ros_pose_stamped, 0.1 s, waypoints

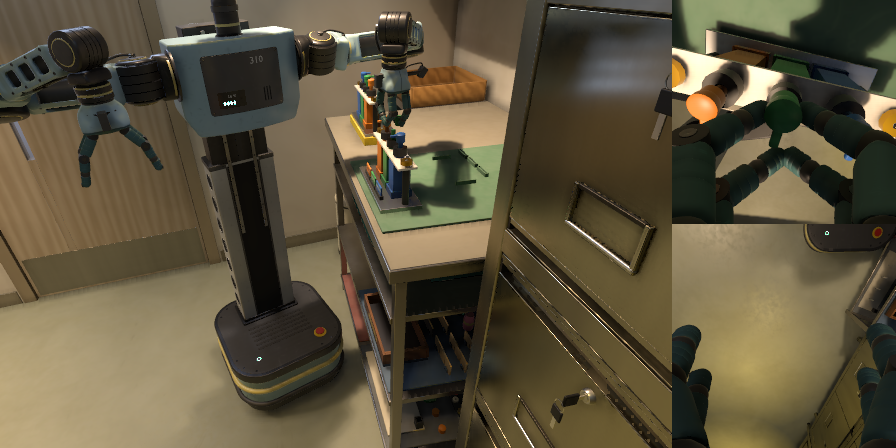R 302 -330 1093, 0 0 -100, 0 100 0, 112, tips 19 -66 131, 19 66 131, -19 66 131, -19 -66 131. L 318 310 1063, -5 2 -100, 99 -15 -5, 15, tips 18 15 130, 19 -16 131, -19 -5 127, -19 6 127. Base. Camera 1177 -308 1402, -76 39 -52, 48 87 -6
right_pose: {position: {x: 0.3022, y: -0.3296, z: 1.0929}, orientation: {x: 0.000, y: -1.000, z: 0.000, w: 0.001}}
right_gripper: {position: 0.1117}
right_thumb: {thumb_x: 0.0186, thumb_y: -0.0658, thumb_z: 0.1312}
right_index: {index_x: 0.0186, index_y: 0.0657, index_z: 0.1312}
right_middle: {middle_x: -0.0186, middle_y: 0.0657, middle_z: 0.1312}
right_ring: {ring_x: -0.0186, ring_y: -0.0657, ring_z: 0.1312}
left_pose: {position: {x: 0.3184, y: 0.3104, z: 1.0633}, orientation: {x: -0.759, y: -0.650, z: 0.013, w: 0.023}}
left_gripper: {position: 0.0148}
left_thumb: {thumb_x: 0.0183, thumb_y: 0.0150, thumb_z: 0.1301}
left_index: {index_x: 0.0186, index_y: -0.0160, index_z: 0.1308}
left_middle: {middle_x: -0.0186, middle_y: -0.0052, middle_z: 0.1268}
left_ring: {ring_x: -0.0186, ring_y: 0.0057, ring_z: 0.1266}
base: {forward: 0.0000, left: 0.0000, turn_left: 0.000}

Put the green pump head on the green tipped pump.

right_pose: {position: {x: 0.3029, y: -0.3290, z: 1.0929}, orientation: {x: 0.000, y: -1.000, z: 0.000, w: 0.001}}
left_pose: {position: {x: 0.3126, y: 0.2969, z: 1.0579}, orientation: {x: -0.744, y: -0.667, z: 0.020, w: 0.021}}
left_gripper: {position: 0.0005}
left_thumb: {thumb_x: 0.0183, thumb_y: 0.0004, thumb_z: 0.1235}
left_index: {index_x: 0.0186, index_y: 0.0097, index_z: 0.1170}
left_middle: {middle_x: -0.0186, middle_y: 0.0088, middle_z: 0.1188}
left_ring: {ring_x: -0.0186, ring_y: -0.0081, ring_z: 0.1187}
base: {forward: 0.0002, left: -0.0001, turn_left: 0.000}
